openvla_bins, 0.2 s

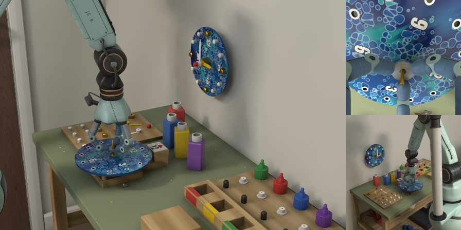R -156 90 1522, -1 91 41, 95 -13 30, 23, tips 0 -21 133, 17 10 133, -16 9 132. Base. Camera 779, 1 -91 -41

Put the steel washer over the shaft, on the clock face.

128 129 129 128 128 128 15 128 128 128 128 128 128 128 128 128 128 128 128
